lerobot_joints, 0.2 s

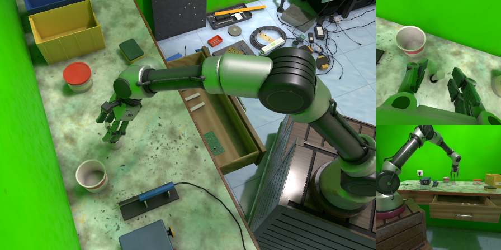R joints 82 38 77 32 39 -58, 394 -819 254, 40 -41 -82, -71 -71 1, 58. Camera 773 -411 1192, -45 -17 -88, -37 93 1
{"j1.pos": 81.7, "j2.pos": 38.2, "j3.pos": 77.4, "j4.pos": 32.5, "j5.pos": 39.4, "j6.pos": -57.8, "grip.pos": 52}

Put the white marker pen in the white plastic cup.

{"j1.pos": 81.8, "j2.pos": 38.1, "j3.pos": 77.4, "j4.pos": 32.4, "j5.pos": 39.6, "j6.pos": -57.7, "grip.pos": 51}
